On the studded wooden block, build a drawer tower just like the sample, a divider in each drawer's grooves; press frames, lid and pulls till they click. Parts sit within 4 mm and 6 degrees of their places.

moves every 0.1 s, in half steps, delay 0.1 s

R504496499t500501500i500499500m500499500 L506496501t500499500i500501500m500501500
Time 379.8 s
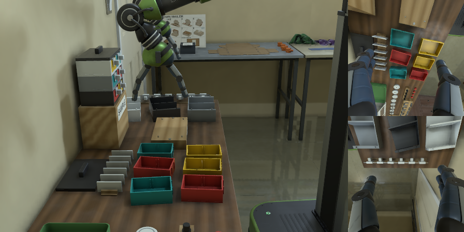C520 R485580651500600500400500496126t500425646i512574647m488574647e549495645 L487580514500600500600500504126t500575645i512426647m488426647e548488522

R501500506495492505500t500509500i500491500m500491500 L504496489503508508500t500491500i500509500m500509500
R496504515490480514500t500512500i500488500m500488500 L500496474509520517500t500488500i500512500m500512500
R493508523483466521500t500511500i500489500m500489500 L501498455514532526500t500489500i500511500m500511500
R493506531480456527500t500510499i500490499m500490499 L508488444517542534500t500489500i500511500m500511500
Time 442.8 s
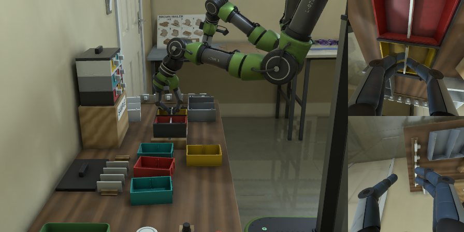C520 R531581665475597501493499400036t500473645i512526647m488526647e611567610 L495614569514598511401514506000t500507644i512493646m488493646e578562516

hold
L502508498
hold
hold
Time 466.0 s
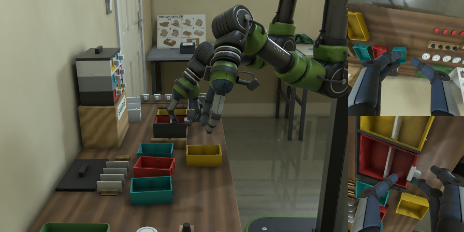C520 R505614545491599510594505535045t500475645i512559648m488514647e596565598 L519581453475597502496501400022t500519645i512481647m488481647e604567499

R506484497m500499500
R506476499i500491499
R506468499i500490499
R506468501500502500500i500489500
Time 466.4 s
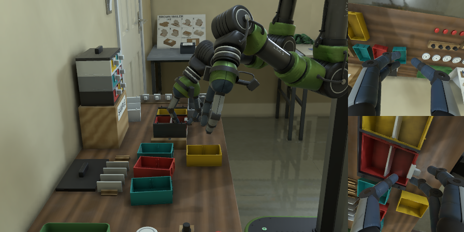C520 R506613545491599510594505535041t500475645i512551647m488514647e596565598 L518581453476597502496501400022t500519645i512481647m488481647e604567499

R511476504496512501500i500488500
R516488510492524499500i500488500
R523496515488534500500i500488500
R525500516486538500500i500488500
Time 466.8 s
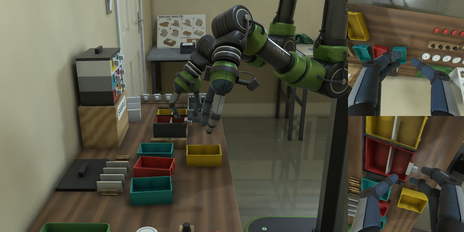C520 R507609545491599508595506530034t500475645i512538647m488514647e596565598 L519581453475597502496501400022t500519645i512481647m488481647e604567499

R527502518486540500500i500490500m500511500
R527500516486538500500
R524502512490528500500
R521504507
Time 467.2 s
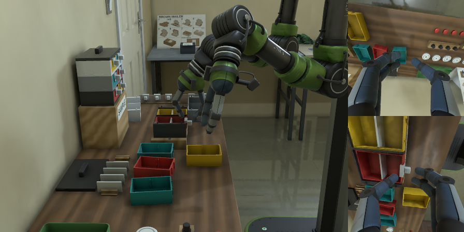C520 R511609547493600502599507509031t500475645i512526647m488520647e600566601 L519581453475597502496501400022t500519645i512481647m488481647e604567499

R515508504
R510516502
R504520501
R500522502
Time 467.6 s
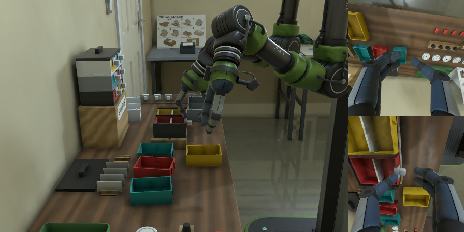C520 R513610548493600500600507502033t500475645i512524647m488524647e602566602 L519581453475597502496501400022t500519645i512481647m488481647e604567499

R498526502
R498532502
R500532502
Rt500496503
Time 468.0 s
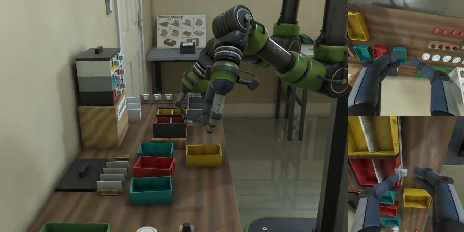C520 R513611548491600500600509502030t500478644i512524647m488524647e602566602 L519581453475597502496501400022t500519645i512481647m488481647e604567499

Rt500494503
Rt500493504
Rt500492504
R505528503501500492500t500491505
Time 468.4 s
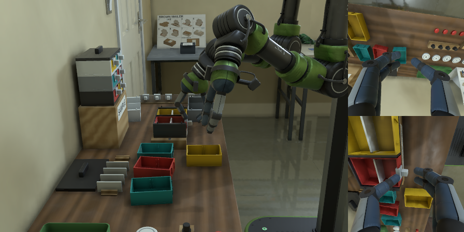C520 R512611548489599500599511502028t500479643i512524647m488524647e602566602 L519581453475597502496501400022t500519645i512481647m488481647e604567499

Rt500490505
R505524503t500487505i500502500m500502500
R505500505501502492500t500486504
R502472512501506492500t500485504
R492452542501520494500t500486503
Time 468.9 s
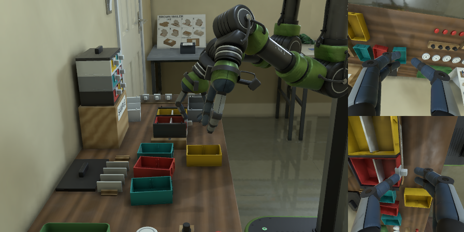C520 R513611548490599500599510501032t500477645i512525647m488526647e602566602 L519581453475597502496501400022t500519645i512481647m488481647e604567499

R482438578500538498500t500498500
R479452613500552500500t500506498
R478474635500558502500t500508498
R474492644500560502500t500506498
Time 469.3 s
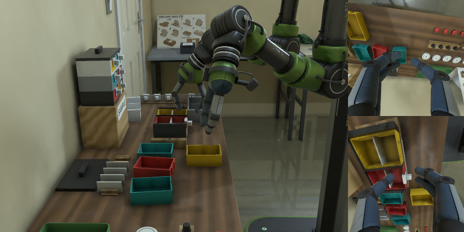C520 R510604557492600501599508485042t500467647i512526647m488526647e602566603 L518581453476597502496501400022t500519645i512481647m488481647e604567499

R470502648503562504500
R470506648502562502500
R471506650503562504500
R471506650503562504500
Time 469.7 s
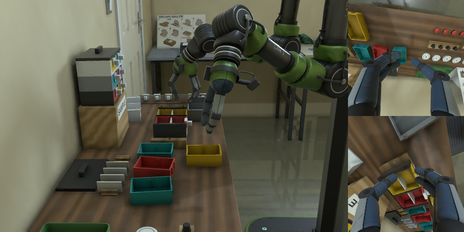C520 R506603580492600504588509454036t500473646i512526647m488526647e602566605 L519581453475597502496501400022t500519645i512481647m488481647e604567499

R471506650505562503500
R471506650504564501500
R469506651504564501500
R469506651504562501500
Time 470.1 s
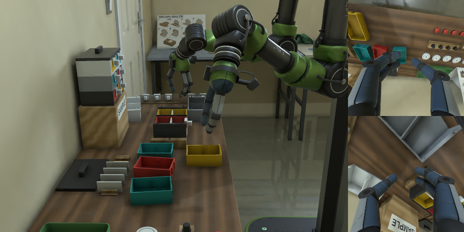C520 R501605603493600507568510427036t500473645i512526647m488526647e599566607 L519581453475597502496501400022t500519645i512481647m488481647e604567499

R469506651504562501500
R471508650504562501500
R470514648504562501500
R471528642504562501500
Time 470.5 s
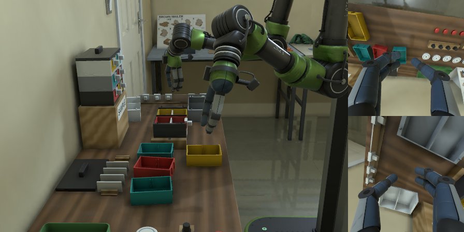C520 R496606627496599510539511409036t500473645i512526647m488526647e591565609 L519581453475597502496501400022t500519645i512481647m488481647e604567499

R474544632504560501500
R480558604504554501500
R487564573504544501500
R494550539504530499500
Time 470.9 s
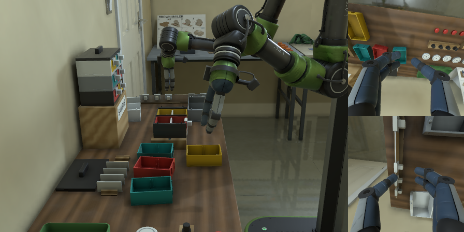C520 R491612648499599512507512401036t500473645i512526647m488526647e579561613 L519581453475597502496501400022t500519645i512481647m488481647e604567499

hold
R501510506
hold
hold
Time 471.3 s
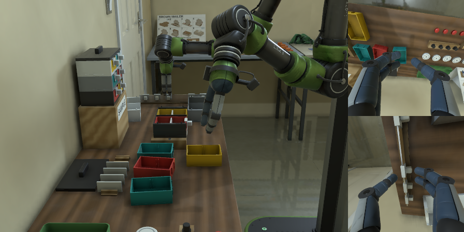C520 R490618653501599514495514401036t500473645i512526647m488526647e574559615 L519581454475597502496501400022t500519645i512481647m488481647e604567499

hold
R502512502
R505522503500500502500
R505530503
R505532503
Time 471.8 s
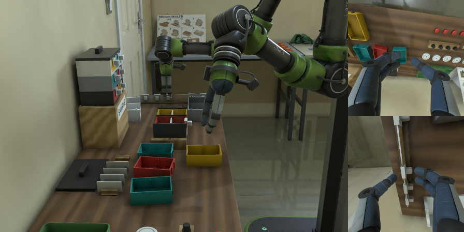C520 R491620653501599514494514401036t500473645i512526647m488526647e574559615 L519581454475597502496501400022t500519645i512481647m488481647e604567499

R502524502
hold
hold
hold
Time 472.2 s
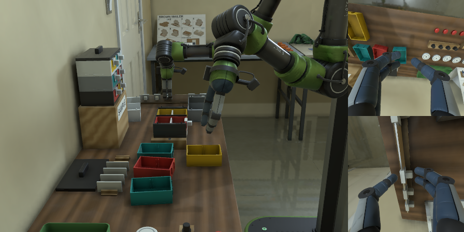C520 R491624654501599514494514401036t500473645i512526647m488526647e574559615 L519581454475597502496501400022t500519645i512481647m488481647e604567499

hold
R502500500t500504500i500496500m500495500
R502502500t500505500i500495500m500494500
Rt500505500i500495500m500494500
Rt500505500i500495500m500494500
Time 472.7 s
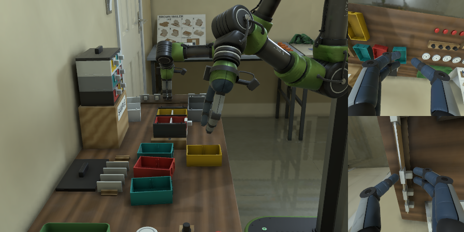C520 R491625654501599514494514401029t500477645i512523647m488522647e574559615 L519581453475597502496501400022t500519645i512481647m488481647e604567499

Rt500505500i500495500m500494500
Rt500505500i500495500m500494500
Rt500501500i500499500m500498500
Rt500507497i500495498m500494497
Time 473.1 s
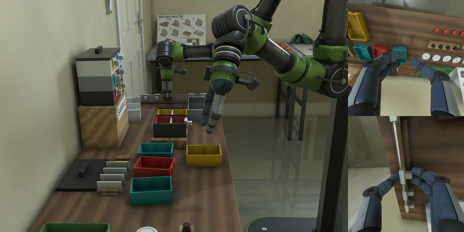C520 R491625654500599514494514401021t500480646i512520647m488517648e574559615 L519581453475597502496501400022t500519645i512481647m488481647e604567499

Rt500513494i500490496m500490495
R502494500t500517493i500486495m500487495
R502468498500494500500i500486495m500490497
R504436489500486500500i500484494m500494498
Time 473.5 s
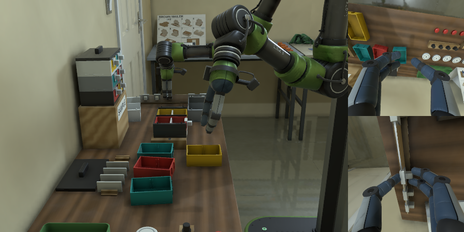C520 R491624654501599514494514401015t500483644i512520647m488511644e574559615 L519581454475597501496500400022t500519645i512481647m488481647e604567499

R510416460498468500500m500497499
R519412428498450500500i500481493
R530430394498438498500
R535448371498430498500
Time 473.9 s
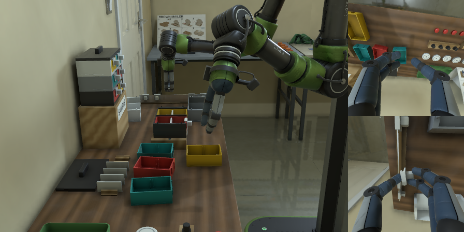C520 R492612647498599513512513402013t500485644i512521647m488509644e580561613 L519581453475597502496500400022t500519645i512481647m488481647e604567499

R537468359498428498500
R536480353496426499500
R538486352496426499500
R538490352496426499500
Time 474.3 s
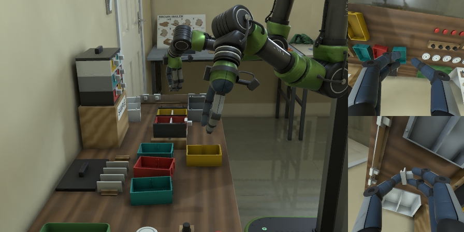C520 R497607625494599511549512414013t500485644i512521647m488509644e593565609 L519581453475597502496501400022t500519645i512481647m488481647e604567499

R538490350496426499500m500499500
R536490351495426497500
R536490351495426497500
R536492351497426496500
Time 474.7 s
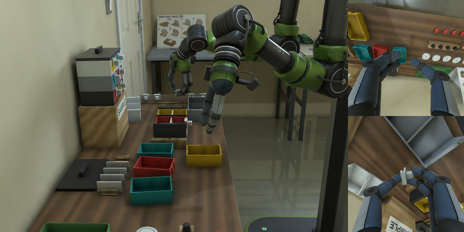C520 R503605601492599507579510440013t500485644i512521647m488509644e603567608 L519581453475597502496501400022t500519645i512481647m488481647e604567499

R536492351497426496500i500480492m500499500
R535496357497430496500
R529508376497436496500
R523522403496446499500
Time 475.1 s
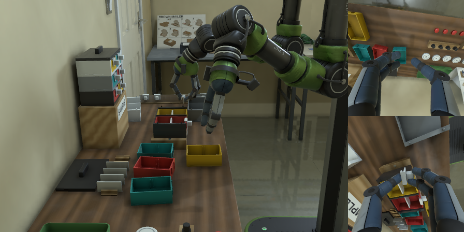C520 R508604578492600503596508475013t500485644i512521647m488510645e606567607 L519581453475597502496501400022t500519645i512481647m488481647e604567499

R517522439496464499500
R509516468
Rt500511496i500481493m500502501
Rt500508498i500483494m500504502
